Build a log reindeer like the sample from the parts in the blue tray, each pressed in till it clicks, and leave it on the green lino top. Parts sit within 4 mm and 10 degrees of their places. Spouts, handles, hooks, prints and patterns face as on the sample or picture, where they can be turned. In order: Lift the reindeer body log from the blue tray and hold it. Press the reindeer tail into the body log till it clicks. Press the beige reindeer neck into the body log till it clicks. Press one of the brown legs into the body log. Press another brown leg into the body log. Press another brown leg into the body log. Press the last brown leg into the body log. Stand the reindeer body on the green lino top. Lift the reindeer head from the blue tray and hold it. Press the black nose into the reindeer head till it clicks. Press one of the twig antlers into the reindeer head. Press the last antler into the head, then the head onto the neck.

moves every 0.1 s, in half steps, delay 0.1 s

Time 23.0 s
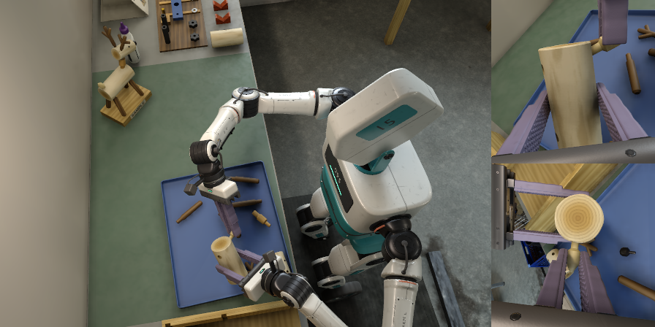C563 R487785338528576441435560546017e495766440 L481797322432559544566521572062e584775248

R493500488 L504498507500502500500
R491502486498500501500 L507498512500506502500
R489502485495502503500 L511498521500510502500
R488500483495506503500 L515496532497512503500
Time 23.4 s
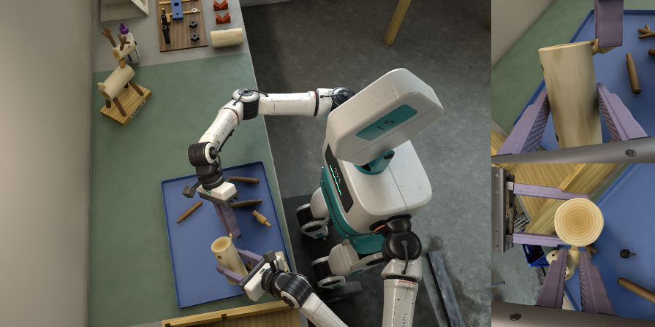C563 R487785337529576442435560546017e495766439 L481797322432559543565521573062e584775248

R486500480 L517496539497514503500
R487500478493506504500 L519496542
L518498537497516503500
hold
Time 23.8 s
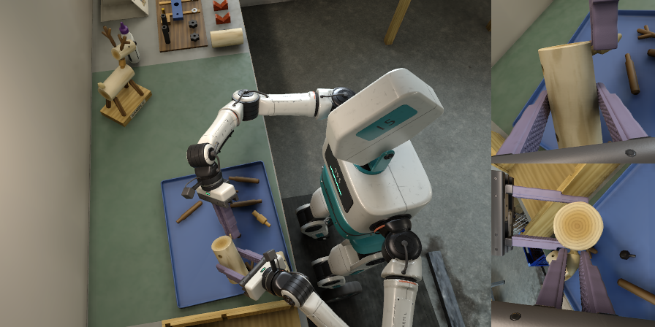C563 R486785337529576442435560546017e495766438 L481797323432559543565521573062e583775248

hold
R491500486495504503500 L509498521500510502500
R494500490498504501500 L504500509500506502500
R497500495500502500500 L500500500500502502500
